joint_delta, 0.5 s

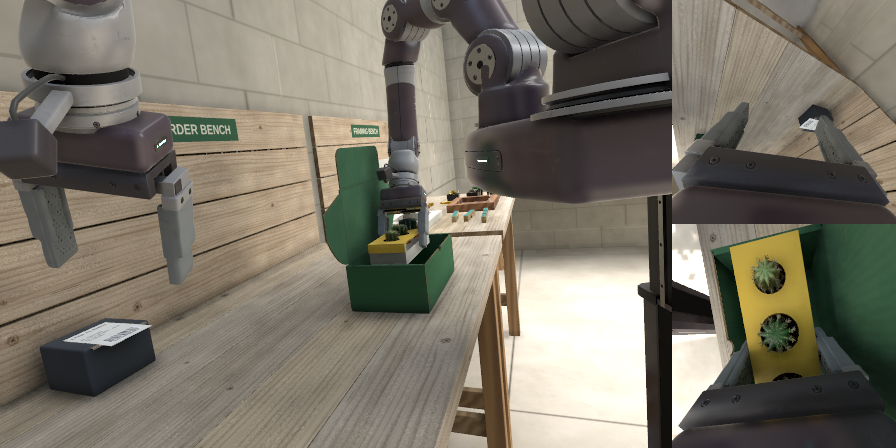R joints 53 29 45 101 44 29 9, 265 -333 104, 11 42 -90, 96 -26 -1, 78. L joints 24 14 47 78 40 42 -141, 487 274 245, 27 -35 -90, 96 10 26, 94. Torso joints 858. Base. Camera 241 598 301, 17 -97 -15, -98 -15 -13

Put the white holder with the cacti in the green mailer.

R501597557391569469421497 B500500500
